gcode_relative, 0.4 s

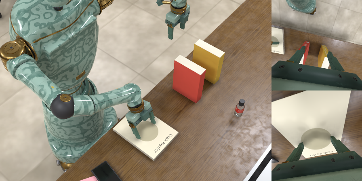R 577 -15 33, 36 0 -93, 1 100 0, 91. L 457 347 274, 0 0 -100, 0 100 0, 75. Camera 1142 -648 1388, -43 44 -79, 75 66 -4

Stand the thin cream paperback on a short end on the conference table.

T1 G91 G1 X-29.5 Y0.3 Z0.0
